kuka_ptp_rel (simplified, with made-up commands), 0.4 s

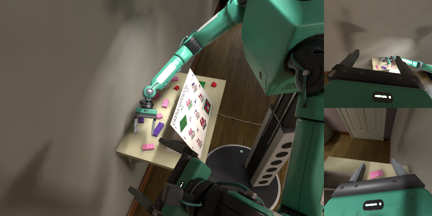R joints 36 26 -64 72 -80 34 -79, 616 -27 145, 23 80 -55, 97 -18 14, 79. L joints 20 42 29 114 -87 88 -7, 537 421 635, 65 -68 -34, -61 -73 30, 110. Torso joints 915. Base. Camera 491 637 1065, 1 -66 -75, -99 7 -8

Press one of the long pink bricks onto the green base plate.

R: PTP_REL {A1 3.04, A2 -7.72, A3 -1.71, A4 -16.94, A5 3.19, A6 12.09, A7 -9.35}
L: PTP_REL {A1 -0.04, A2 0.00, A3 0.09, A4 0.14, A5 0.03, A6 0.02, A7 0.09}
